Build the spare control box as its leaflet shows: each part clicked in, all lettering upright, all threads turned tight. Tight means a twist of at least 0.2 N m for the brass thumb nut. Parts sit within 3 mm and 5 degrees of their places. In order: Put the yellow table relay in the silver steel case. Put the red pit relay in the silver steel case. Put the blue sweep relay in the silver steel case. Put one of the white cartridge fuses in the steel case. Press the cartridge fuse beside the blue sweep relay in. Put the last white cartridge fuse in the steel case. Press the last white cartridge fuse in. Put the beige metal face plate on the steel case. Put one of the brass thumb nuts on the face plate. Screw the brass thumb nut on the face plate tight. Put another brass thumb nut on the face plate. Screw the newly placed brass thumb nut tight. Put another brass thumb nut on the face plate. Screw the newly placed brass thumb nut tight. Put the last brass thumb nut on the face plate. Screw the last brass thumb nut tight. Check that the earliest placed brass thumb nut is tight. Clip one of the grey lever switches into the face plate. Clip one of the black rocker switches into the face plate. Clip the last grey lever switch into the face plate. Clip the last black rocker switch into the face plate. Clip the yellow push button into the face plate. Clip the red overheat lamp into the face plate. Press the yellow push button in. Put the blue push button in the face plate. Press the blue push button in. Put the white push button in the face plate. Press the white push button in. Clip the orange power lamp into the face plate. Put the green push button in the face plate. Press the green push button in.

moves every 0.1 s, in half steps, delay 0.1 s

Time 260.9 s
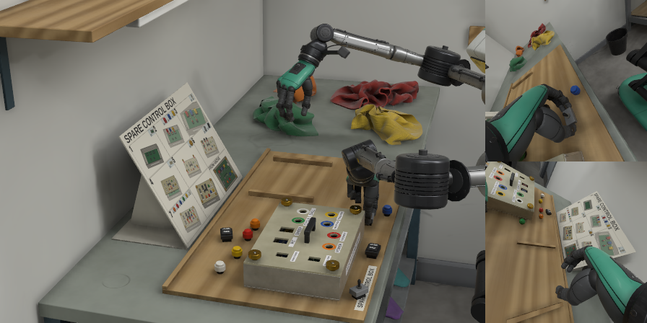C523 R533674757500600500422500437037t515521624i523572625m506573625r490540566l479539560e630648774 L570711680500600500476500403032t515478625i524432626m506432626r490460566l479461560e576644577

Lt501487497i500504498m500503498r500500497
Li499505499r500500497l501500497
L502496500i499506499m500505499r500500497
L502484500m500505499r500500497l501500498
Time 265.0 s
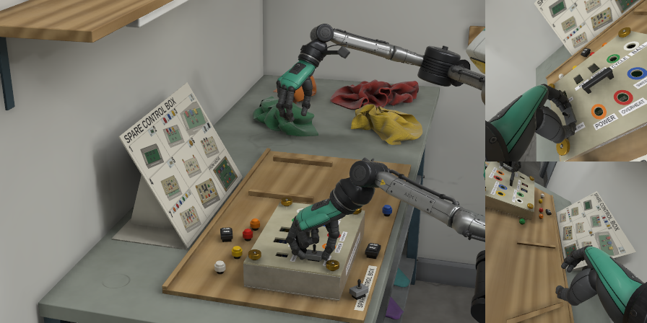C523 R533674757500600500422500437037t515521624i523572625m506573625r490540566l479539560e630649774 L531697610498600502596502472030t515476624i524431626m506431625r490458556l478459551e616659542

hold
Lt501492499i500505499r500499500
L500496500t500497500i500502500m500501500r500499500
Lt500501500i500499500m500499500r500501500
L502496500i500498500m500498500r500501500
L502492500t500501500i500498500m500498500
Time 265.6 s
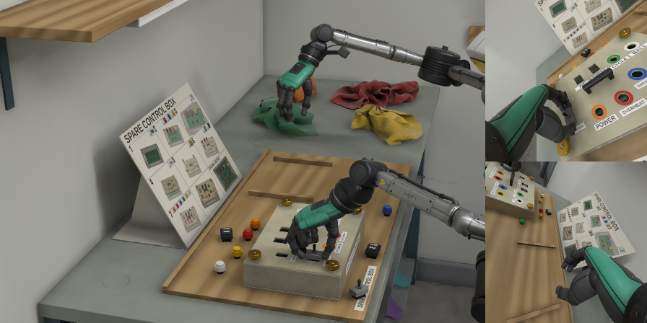C523 R533674757500600500422500437037t515521624i523572625m506573625r490540566l479539560e630649774 L531697610498600501596502472032t515477624i524431626m506430625r490457556l478459551e616658542

L500486500t500502500i500497500m500498500
L500480500m500498500
L502478500498500498500t500501500i500497500m500498500r500501502l500501502
L504484499497500496500i500499500r500501506l500502505
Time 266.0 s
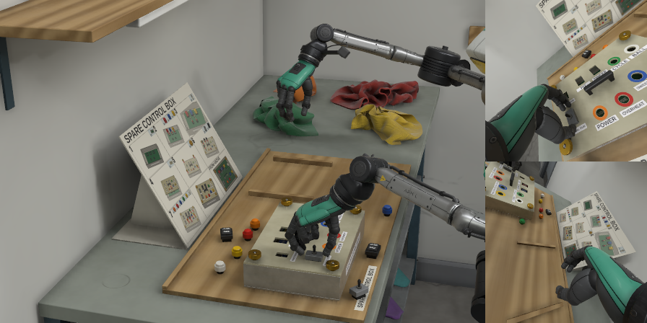C523 R533674757500600500422500437037t515521624i523572625m506573625r490540566l479539560e630649774 L531694610498600502596502472037t515479624i524428626m506428625r490458556l478459551e615658542

L502490502l500501504
L502496500500500498500
L502498500r500500502l501500502
Lr500500502
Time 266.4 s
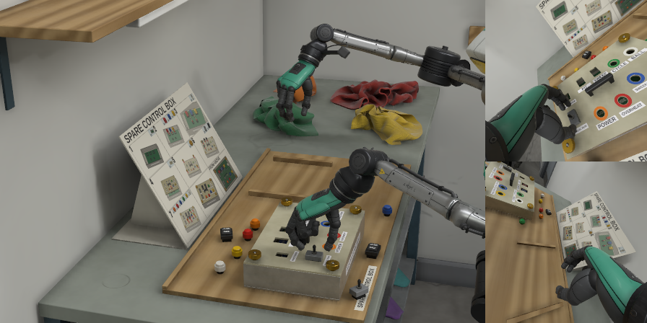C523 R533674757500600500422500437037t515521624i523572625m506573625r490540566l479539560e630649774 L532692610500600500596500472038t515479624i524426626m506427626r490459562l478460555e614657542

Lr500500502l500500502
L500500500t500498501i500504500m500503500r500501503l500500503
Lt500492501i500510500m500509500
L500502500t500488500i500513500m500512500
L500504500i500507500
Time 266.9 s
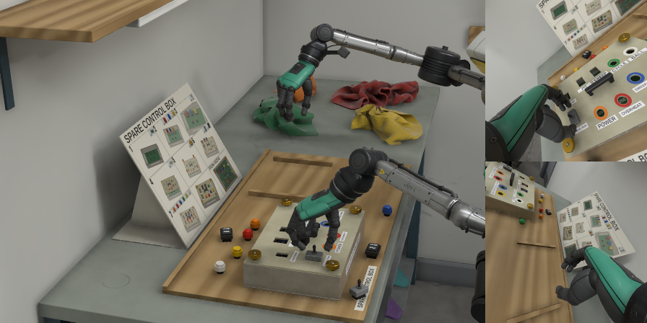C523 R533674757500600500422500437037t515521624i523572625m506573625r490540566l479539560e630649774 L532692610500600500596500472032t515477625i524431626m506430626r490460566l478461559e614657542

Lt501486496i499507497m500506497r500499499l500500499
L500502500t500499500i500504500m500502500r500499500l501500500
L500502500t500498500i500502500m500502500
L500502500t502484494i498509497m499509497r500500499l500500499
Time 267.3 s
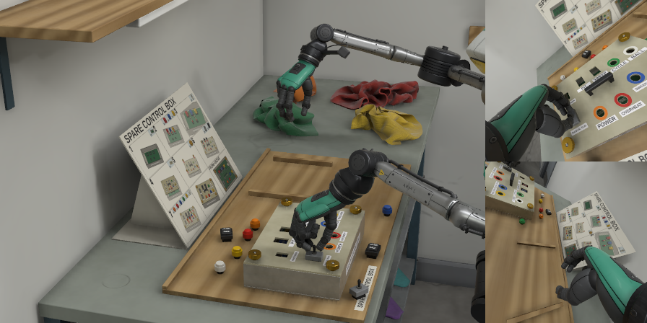C523 R533674757500600500422500437037t515521624i523572625m506573625r490540566l479539560e630649774 L532693610500600500596500472008t516463623i523441625m506440624r490460565l479461559e614657542

L502502500t500501500i500501500m500501500r500501500l500500501
L502502500t500495498i500503499m500502499l500501500
L500502500t501491496i499506498m500504498r500500497l500500497
L500502500t501490497i499505498m500504498l501500497
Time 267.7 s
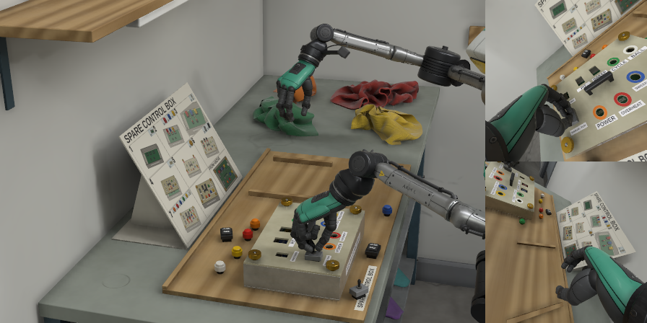C523 R533674757500600500422500437037t515521624i523572625m506573625r490540566l479539560e630649774 L532693610500600500596500472002t516460622i523445624m506443624r490460566l479461559e615657542

L500504500t500496499i500502499m500502499
L500510500t500498500i500501500m500501500r500500497l501499498
L500518500l500500498
L500526500r500500497l500500498
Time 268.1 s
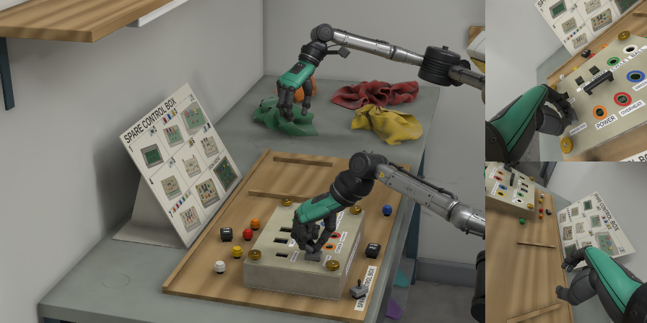C523 R534673757500600500422500437037t515521624i523572625m506573625r490540566l479539560e630648774 L532694610500600500596500472000t516457622i523447623m506445623r490460562l479460556e615658542

L502530498r500500497l500500498
L500534498t500498499l500499498
L500538498t500498500m500499502r499499498l500499498
hold
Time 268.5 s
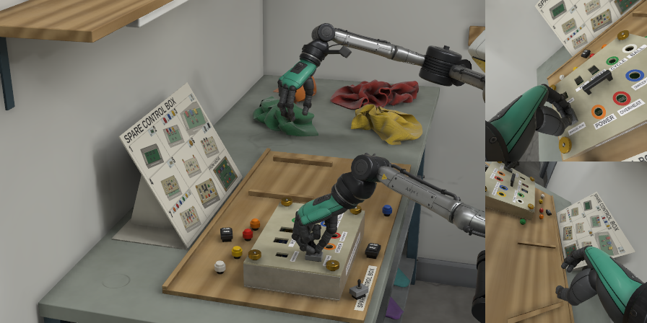C523 R534673757500600500422500437037t515521624i523572625m506573625r490540566l479539560e630648774 L532695610498600501596502472000t516458622i523448623m506447621r491460558l479460553e615658542

L499534496t500493499i500501500m500500502l500499499
L497522496t501493498m500501501r500499499l500499499
L497506496t500494498
L498480498t500496499i499500500m500500502r500499499
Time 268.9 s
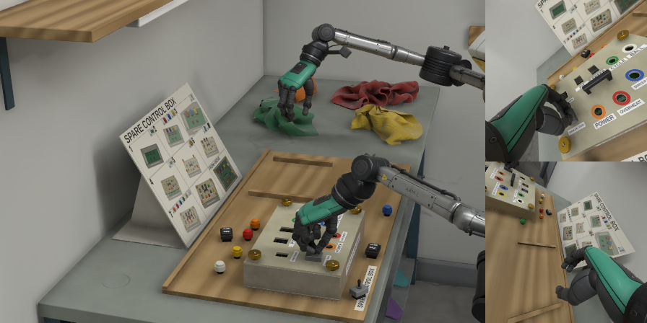C523 R534674757500600500422500437037t515521624i523572625m506573625r490540566l479539560e630649774 L532695610499600500596501472000t516458622i523449624m506447622r490459557l478459552e615658542

L498458498t500499500i500499501m500498502r500498499
L498458498t499500500i500498500m500498501r500499500
Li501500500r500500501l500500501
Lt499506502i501495501m501497502r500502509l501502508
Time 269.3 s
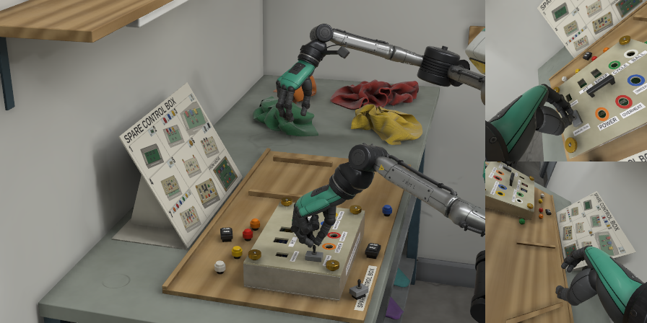C523 R533673757500600500422500437037t515521624i523572625m506573625r490540566l479539560e630648774 L532689610500600500596500472000t516459623i523447624m506445624r490457556l478458551e614657542

Lr500502509
hold
Lm500499500l500500502
L503494504500498500500t500505500i500495500m500495500r500500501
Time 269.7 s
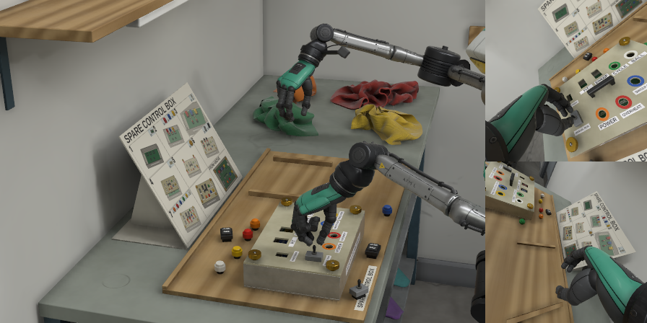C523 R533674757500600500422500437037t515521624i523572625m506573625r490540566l479539560e630648774 L532689609500600500596500472007t515464624i524442625m507443626r490460565l479460559e614657543

L505484505500492500500t500511500i500490500m500489500
L515480515498480500500t500515500i500485500m500485500
L532486528498462500500t500516500i500485500m500484500
L547494540500444500500
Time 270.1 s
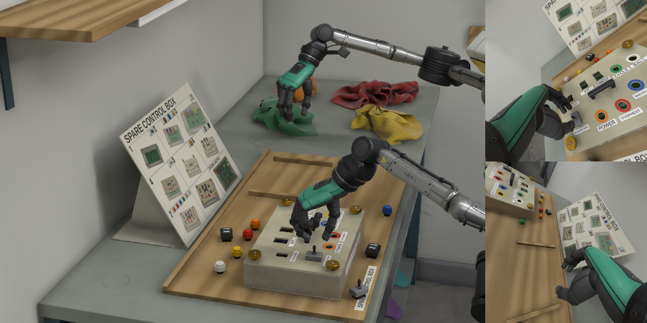C523 R533673757500600500422500437037t515521624i523572625m506573625r490540566l479539560e630648774 L533686611500600500598500479027t515474625i524432625m507432626r490460566l479460559e613656543

L554500548500432500500i500495500
L560506553500426498500e425452545
L560512555500424498500e416440559
L560518553498424498500e409438577
